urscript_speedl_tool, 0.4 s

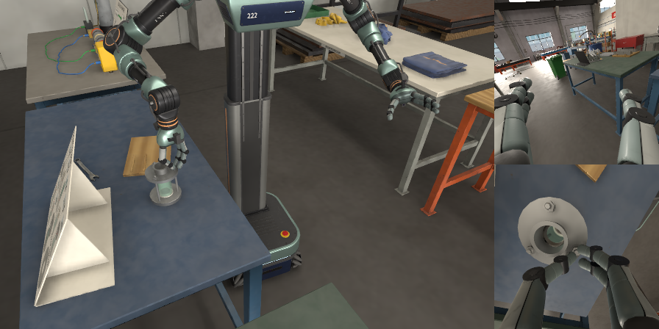R -237 676 901, 0 100 0, 69 0 72, 1, tips 0 -9 145, 12 9 147, -12 10 146. L 563 561 1045, -5 7 -100, -96 28 7, 126, tips 0 75 145, 12 -74 147, -12 -74 147. Base. Camera 808, 0 60 80, 100 0 0

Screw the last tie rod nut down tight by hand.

speedl(in_tool([0.007, 0.011, -0.002, 0.00, 0.00, -2.06]), a=5) # right
rq_move(235) # right
set_thumb([0.000, -0.034, 0.009]) # right
set_index([0.000, 0.038, 0.008]) # right
set_middle([0.000, 0.000, 0.000]) # right
speedl(in_tool([0.000, 0.000, -0.001, 0.00, 0.00, 0.00]), a=5) # left
rq_move(0) # left
set_thumb([0.000, 0.000, 0.000]) # left
set_index([0.000, 0.000, 0.000]) # left
set_middle([0.000, 0.000, 0.000]) # left
set_base([0.000, 0.000, 0.000])
